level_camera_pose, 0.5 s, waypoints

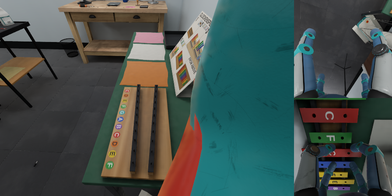R 400 371 485, 1 100 1, -68 0 74, 44, tips 0 -29 123, 29 0 123, 0 29 123, -29 0 123. L -490 -85 -112, 1 100 0, 50 -1 87, 126, tips 0 73 123, 73 0 123, 0 -73 123, -73 0 123. Base. Head -60 45. Camera 424, 0 71 71, 100 0 0
R600593371501600501432500574044t500500500i500500500m500500500r500500500 L378479222501600500550499587126t500500500i500500500m500500500r500500500 B500500500 E500500

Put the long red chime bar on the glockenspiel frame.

R600593372501600501432500574045
